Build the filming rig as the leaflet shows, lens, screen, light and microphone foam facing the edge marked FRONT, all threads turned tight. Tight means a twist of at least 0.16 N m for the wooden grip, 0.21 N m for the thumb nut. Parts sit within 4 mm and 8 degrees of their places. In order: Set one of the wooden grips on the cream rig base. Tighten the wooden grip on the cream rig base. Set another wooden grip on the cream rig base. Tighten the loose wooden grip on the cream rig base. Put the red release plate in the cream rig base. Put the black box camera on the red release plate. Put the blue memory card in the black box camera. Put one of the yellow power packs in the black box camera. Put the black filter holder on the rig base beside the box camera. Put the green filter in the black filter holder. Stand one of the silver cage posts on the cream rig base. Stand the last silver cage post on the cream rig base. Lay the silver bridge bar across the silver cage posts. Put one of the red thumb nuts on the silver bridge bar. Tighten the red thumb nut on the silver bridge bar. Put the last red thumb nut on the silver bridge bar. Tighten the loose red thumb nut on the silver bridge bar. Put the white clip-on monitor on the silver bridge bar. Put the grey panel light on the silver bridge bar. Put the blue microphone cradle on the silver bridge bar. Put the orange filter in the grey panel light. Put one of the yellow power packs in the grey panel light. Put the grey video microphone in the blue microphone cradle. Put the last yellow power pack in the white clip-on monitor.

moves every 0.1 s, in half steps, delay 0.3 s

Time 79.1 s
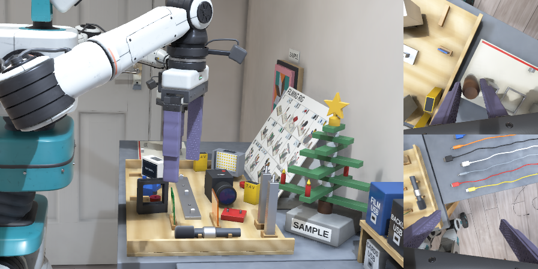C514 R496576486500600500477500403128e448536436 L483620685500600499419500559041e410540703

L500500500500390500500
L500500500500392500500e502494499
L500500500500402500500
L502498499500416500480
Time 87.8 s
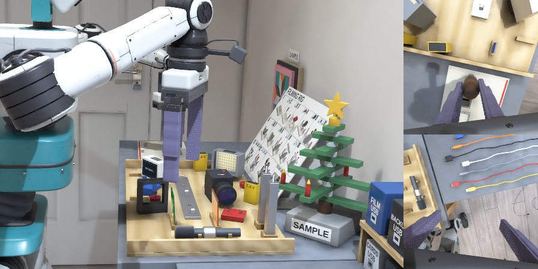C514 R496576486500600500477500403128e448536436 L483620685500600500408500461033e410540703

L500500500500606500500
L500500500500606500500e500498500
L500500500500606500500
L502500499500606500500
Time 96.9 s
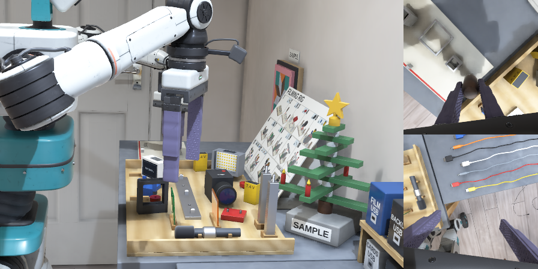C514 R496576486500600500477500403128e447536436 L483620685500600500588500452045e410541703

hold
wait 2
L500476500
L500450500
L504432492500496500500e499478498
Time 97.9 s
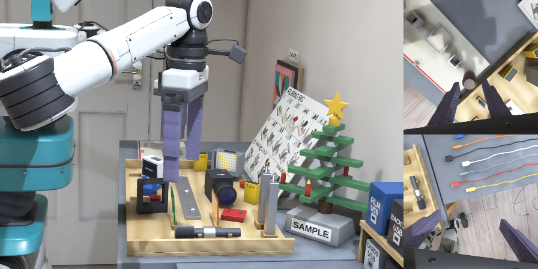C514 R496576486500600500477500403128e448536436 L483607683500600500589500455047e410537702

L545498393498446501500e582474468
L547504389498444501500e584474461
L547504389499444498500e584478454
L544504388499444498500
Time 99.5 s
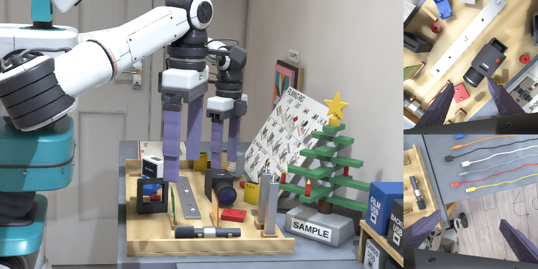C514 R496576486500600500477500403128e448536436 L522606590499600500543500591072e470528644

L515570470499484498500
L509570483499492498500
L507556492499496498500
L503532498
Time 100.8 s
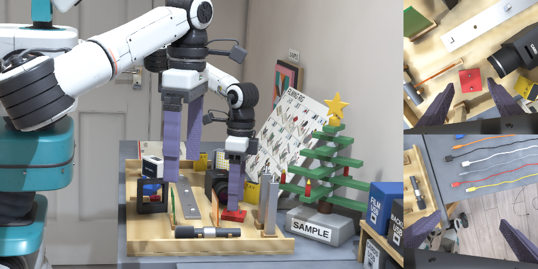C514 R496576486500600500477500403128e448536436 L527625577500600500522500598072e474541628

L498534501
L500524500500502500500
L499512498
hold
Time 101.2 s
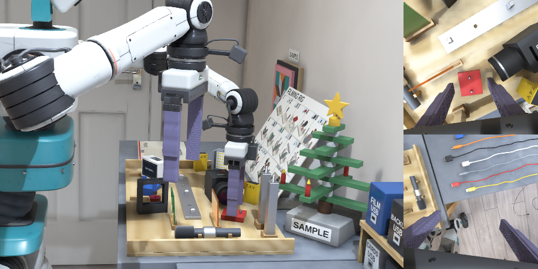C514 R496576486500600500477500403128e448536436 L527630578500600500522500598072e474544628

hold
L500502500500500500463
hold
hold
hold
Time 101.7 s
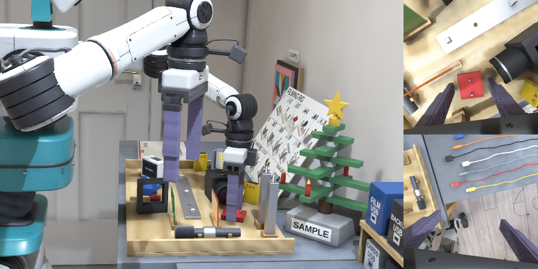C514 R496576486500600500477500403128e448536436 L527632577500600500522500597072e474545628

hold
hold
hold
hold
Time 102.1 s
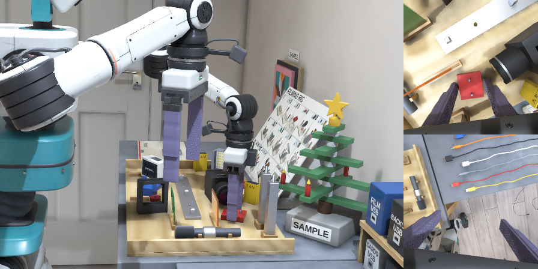C514 R496576486500600500477500403128e448536436 L527632577500600500522500597050e474545628

L498474501
L500446503
L499416506
L496400514501498502500
L491404525e488438527
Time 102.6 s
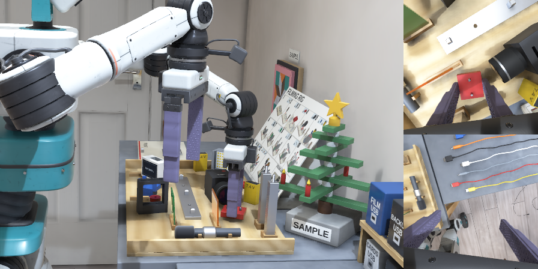C514 R496576486500600500477500403128e448536436 L527626578500600500523500597049e474541629

L487426541500496500500
L477454571500494500500
L467476600500494503500
L462488614500492503500
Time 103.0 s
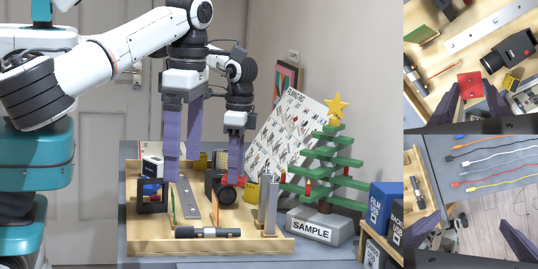C514 R496576486500600500477500403128e448536436 L525608582501600500521500598049e473532633

L461494618500492503500
L461498618501492502500
L462498619501490502500
L462498619501490502500
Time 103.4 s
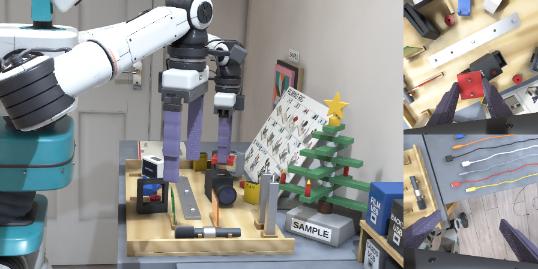C514 R496576486500600500477500403128e447536436 L517603607500600500515500599049e464524659

L461498618501492502500e432500579
L461496618501492502500e426496571
L461496618500492500500
L461496618500492500500
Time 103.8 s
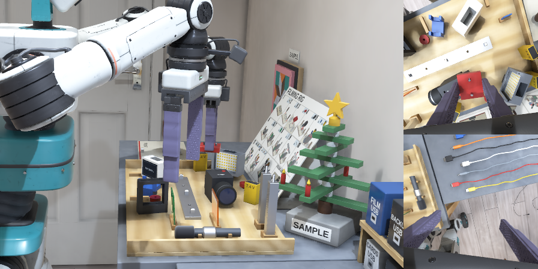C514 R496576486500600500477500403128e447536436 L509602633500600500509500600049e450524679

L462496619501492502500
L461496618501490502500
L461496618501490502500
L462496617501492502500e434514529
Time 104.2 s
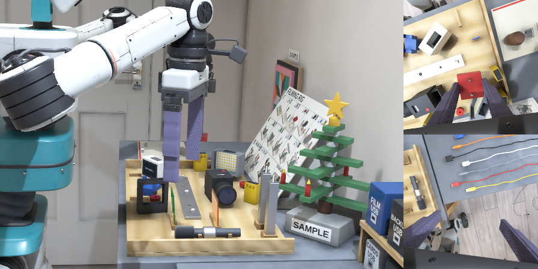C514 R496576486500600500477500403128e448536436 L501602656501600499503501600049e437526690

L462498617501492502500e442514523
L462504617501492502500e448516518
L464514615503492500500e456520515
L466540606502492499500e462526513
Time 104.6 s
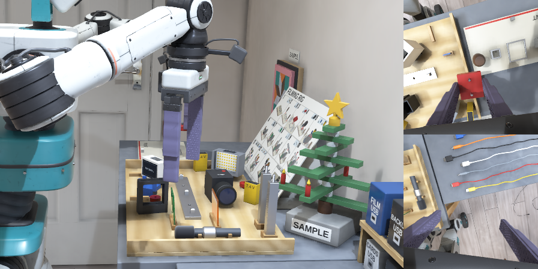C514 R496576486500600500477500403128e447536436 L492601685500600499496501600049e418531700

L469568593500492500500e473524508
L475584578
L481586563503496500500
L485574542
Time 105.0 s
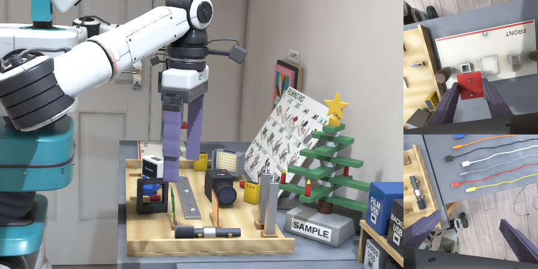C514 R496576486500600500477500403128e447536436 L484610708500600499490501599049e409536702

L492554522502498499500
L497532510
L501514502
L502506499
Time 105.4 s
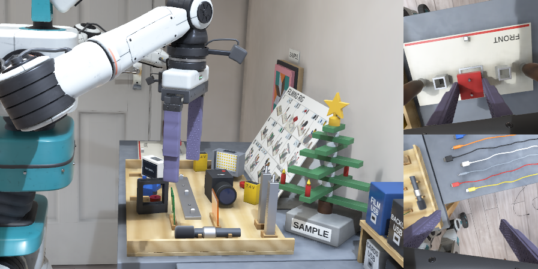C514 R496576486500600500477500403128e448536436 L481626718500600500487500599049e410540703

hold
hold
hold
L500502500
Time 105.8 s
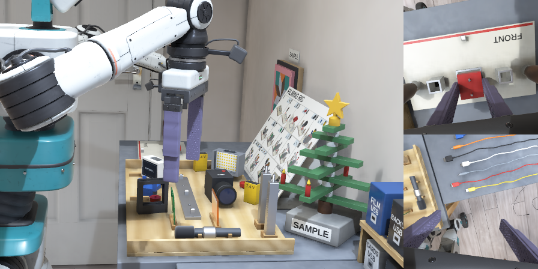C514 R496576486500600500477500403128e448536436 L481628719500600500487500599049e410541703

L500506497
L500508497
L500508500
L500508500
L500508500
L500508500
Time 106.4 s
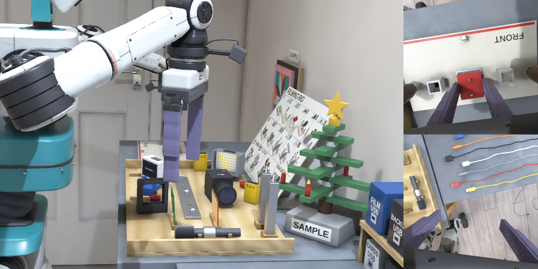C514 R496576486500600500477500403128e448536436 L481630718500600500487500599049e410541703

L500508500
hold
hold
L500504500500500500515
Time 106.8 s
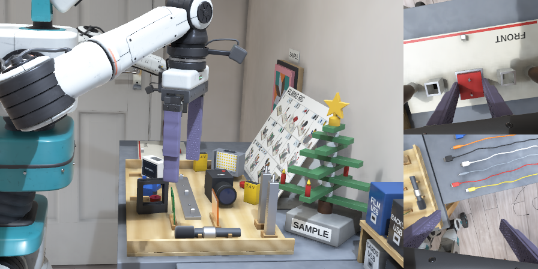C514 R496576486500600500477500403128e448536436 L481631718500600500487500599049e411542703

hold
hold
hold
hold
hold
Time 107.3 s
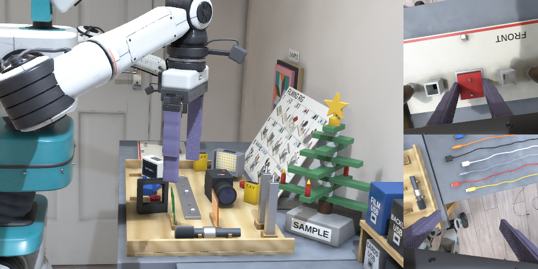C514 R496576486500600500477500403128e448536436 L481632718500600500487500599063e411542703

L500498500
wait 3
L500476497
L502450493500498500516
L507424479500490500500
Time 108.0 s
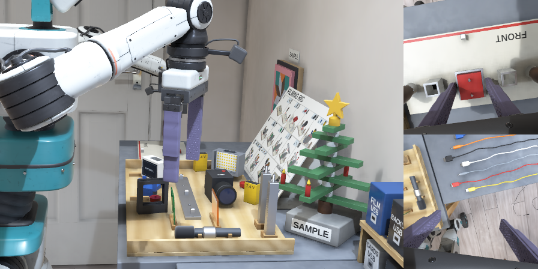C514 R496576486500600500477500403128e448536436 L481632718500600500487500599064e411542703

L513406464500484500500
L517404454500478500500
L519414444500474500500e509470495
L520440438498474501500e518470494
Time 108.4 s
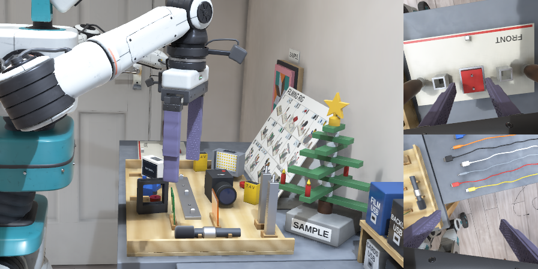C514 R496576486500600500477500403128e448536436 L482619715501600500482500598064e408538703

L524466433498472501500
L530488418498462501500
L536496400498454501500
L539500388500452500500
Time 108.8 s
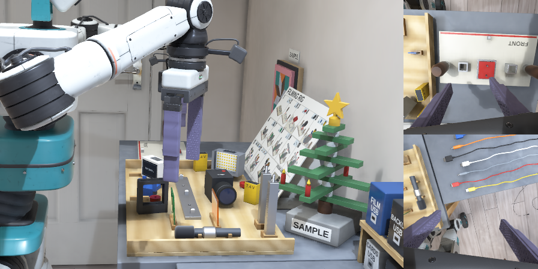C514 R496576486500600500477500403128e448536436 L486604704501600500466500594080e410534702

L539500385500450500500e561474474
L540502387498448501500e566472468
L539504388497448500500e568478464
L540506387499448498500e569480458
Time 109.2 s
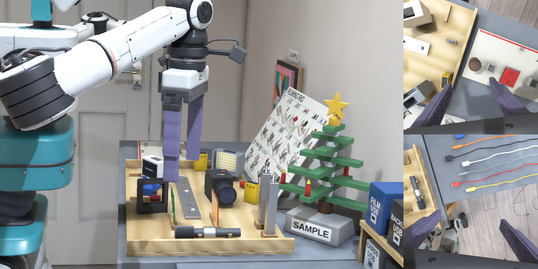C514 R496576486500600500477500403128e448536436 L494602680500600501435500576080e423529697

L540508387499448498500
L540510387499450498500
L539510388497450500500
L539510388498448501500
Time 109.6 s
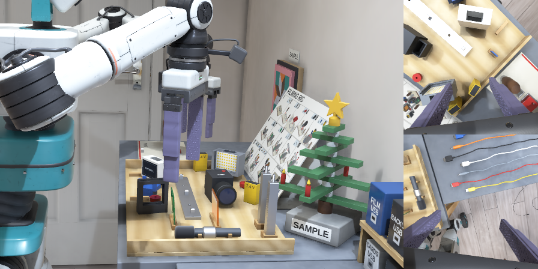C514 R496576486500600500477500403128e448536436 L503603655500600501410500545080e439524688

L542510388499448498500
L537514392499452498500e559492420
L534516402499456498500e552496421
L526520426499466498500e540510441
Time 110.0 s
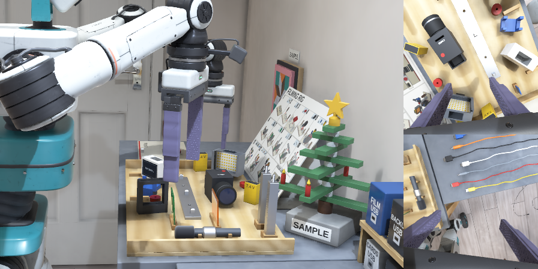C514 R496576486500600500477500403128e448536436 L511605630499600500400499507080e455522672

L517524454499478498500e524514463
L509520480
L501512494
L500506500
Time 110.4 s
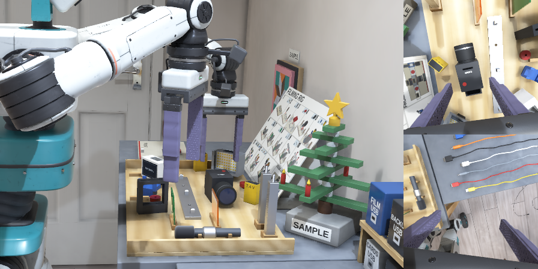C514 R496576485500600500477500403128e448536436 L518609611500600500403500478080e464523659

L501504502500500500500
hold
hold
hold
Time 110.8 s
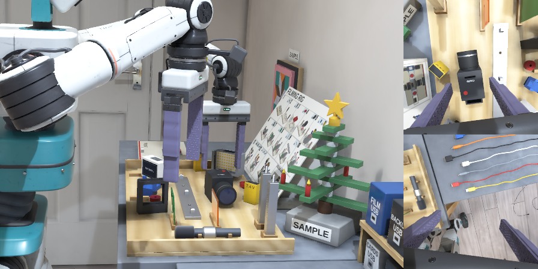C514 R496576486500600500477500403128e448536436 L519612610500600500403500475080e464524658

L497518500
L497536500
L497548500
L500548500
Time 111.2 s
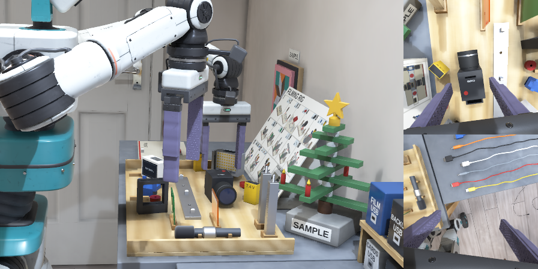C514 R496576486500600500477500403128e448536436 L518613610500600500403500475080e465525658

L500538500
L500526500
L500514500
hold
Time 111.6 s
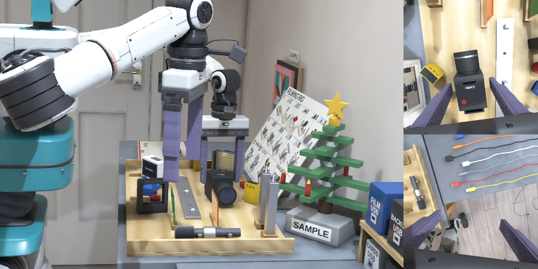C514 R496576486500600500477500403128e448536436 L518622610500600500403500475080e466529657

hold
L500500500500500500463
hold
hold
hold
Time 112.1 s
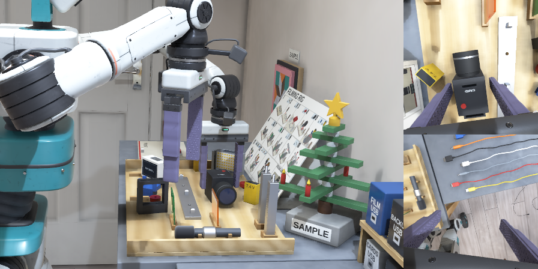C514 R496576486500600500477500403128e448536436 L518625610500600500403500475080e466531657

hold
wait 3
L498476504500502500500
L494450512500506500500
L490422536499516498500
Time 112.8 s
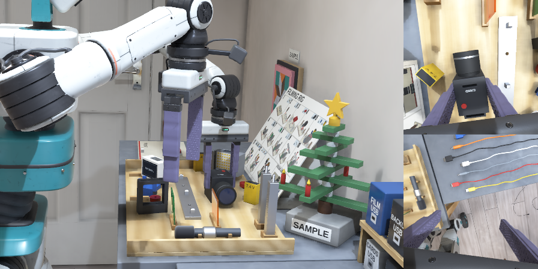C514 R496576486500600500477500403128e448536436 L518625610500600500403500475058e466531657

L479410560500528500500
L471410579500536500500
L467422590500540500500
L464438600500544500500
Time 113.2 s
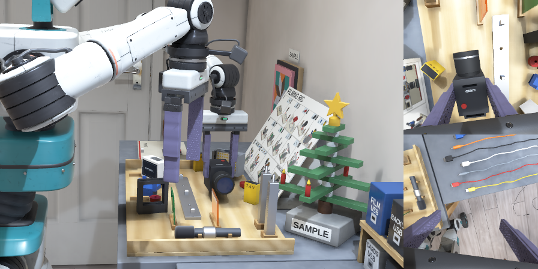C514 R496576486500600500477500403128e448536436 L516614615500600500401500484058e460524665

L460454608501548502500
L457472613501550502500e425502567
L457484616500552500500e424512562
L458490618500552500500e425520557
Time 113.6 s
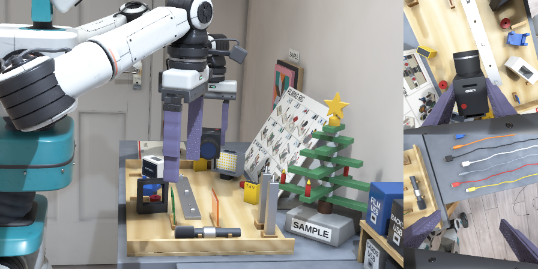C514 R496576486500600500477500403128e448536436 L509599636501600500401501516058e446520681

L458492618501552502500e426522548
L458492618501552502500e430524540
L457490616500552500500e430524535
L458488615502552499500e433522528
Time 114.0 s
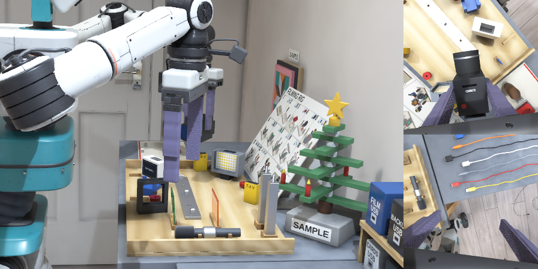C514 R496576486500600500477500403128e447536436 L499595661500600499415501553058e429524694

L458492615502550499500e441522522
L462494604501546502500e456520515
L467500590501540502500e465516510
L474522574503534500500e473520508
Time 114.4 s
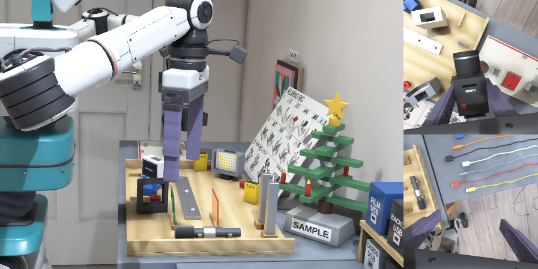C514 R496576486500600500477500403128e447536436 L491594684500600499439501579058e417528699

L477546564502530499500e478522507
L478566563500528500500e481520505
L477576561500528500500
L482568545502520499500
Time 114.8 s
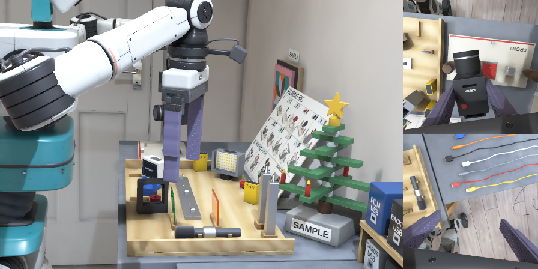C514 R496576486500600500477500403128e447536436 L483598706500600500469500595058e407534702

L490550526502512499500
L497526510
L498510501
L502502499
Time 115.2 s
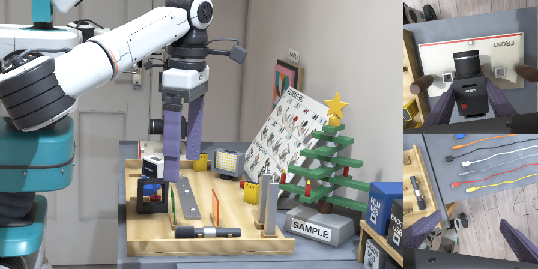C514 R496576486500600500477500403128e448536436 L479614718500600500486500599058e405539703

hold
hold
L499496498
hold
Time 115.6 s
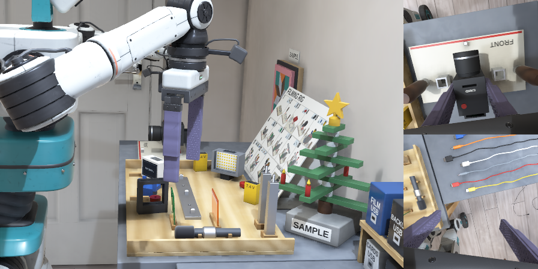C514 R496576486500600500477500403128e448536436 L479617718501600500487500599058e405539703

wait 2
L500500500
L500502500500500503500
L499502498
L499502498
L500504500
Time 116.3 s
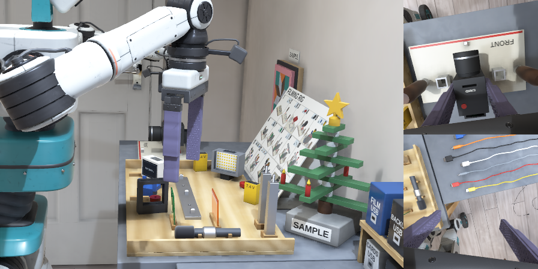C514 R496576486500600500477500403128e448536436 L479617718500600500487500599058e406539703

L500506500
L502506499
L502506499
L499506498
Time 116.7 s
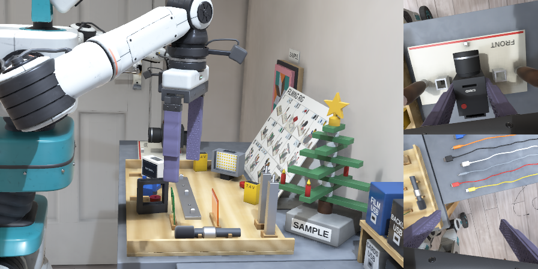C514 R496576486500600500477500403128e448536436 L478619718499600500487500599058e406539703

L499506498
hold
hold
hold
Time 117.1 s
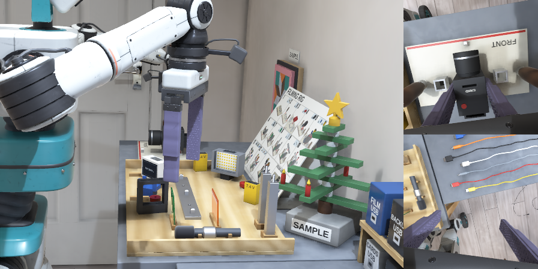C514 R496576486500600500477500403128e448536436 L479621718499600500487500599058e407540703

L500498500500500500500
hold
hold
hold
L500496500
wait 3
L500500500500500500514
hold
L500502500
hold
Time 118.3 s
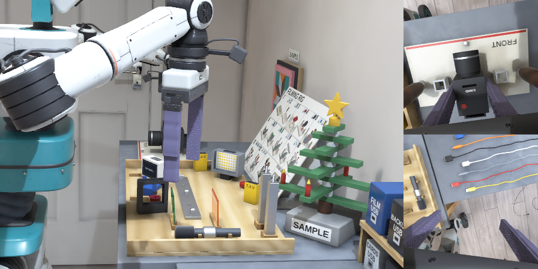C514 R496576486500600500477500403128e448536436 L479621718500600500487500599058e406540703

hold
hold
L499478498
L499452498
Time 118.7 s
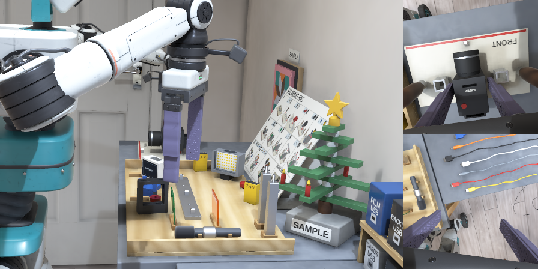C514 R496576486500600500477500403128e448536436 L479621718500600500487500599072e406540703

L500436497500502500500
L500434490501508502460
L499448473501524502460
L497464451500538500460
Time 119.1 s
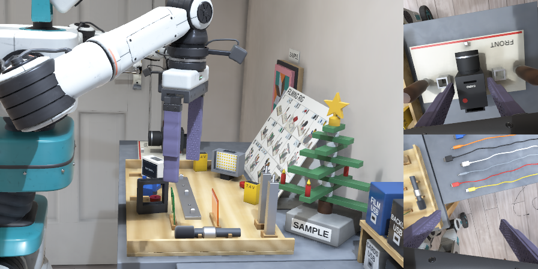C514 R496576486500600500477500403128e448536436 L479615718500600500487500599072e405539703

L496476437498550501500
L497484428498556501500
L499492424498558501472
L499498424498558501500e502492499
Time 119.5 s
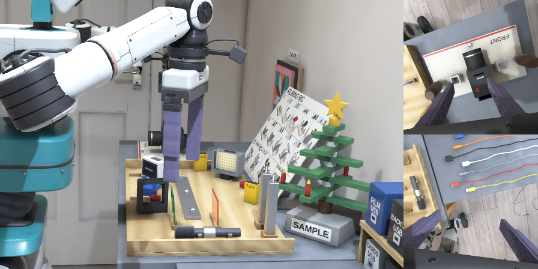C514 R496576486500600500477500403128e448536436 L478604708500600501514499599053e403538703

L497498426498560501500e504492499
L497498426497560500500e509492498
L497500426497558500500
L497502426500558500500
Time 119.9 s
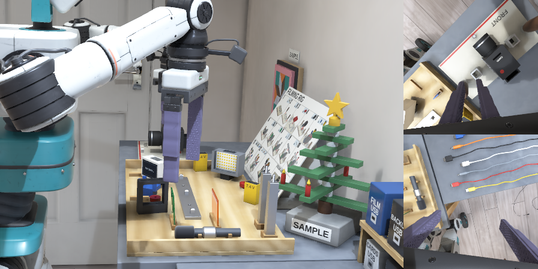C514 R496576486500600500477500403128e448536436 L478603694500600501551499586025e403537703

L499514427500556500500
L498532430498554501500
L498556436497550500500
L498572443497544500500
